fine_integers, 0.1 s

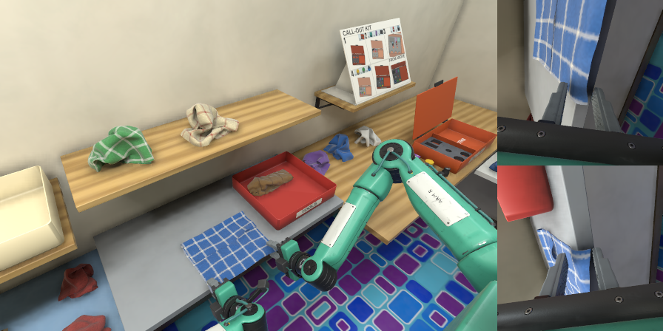R 580 -93 841, 87 0 -49, -49 -1 -87, 33. L 578 127 839, 86 1 -50, -50 0 -86, 33. Base. Camera 183 281 1605, 64 -46 -61, -58 -81 -1
58012,-9323,84136,-15819,15661,-9247,3300,57783,12729,83949,-15936,15747,-9001,3300,0,0,0

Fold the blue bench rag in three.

58096,-9395,84442,-15819,15663,-9242,3300,57866,12658,84248,-15936,15748,-8998,3300,1,0,0
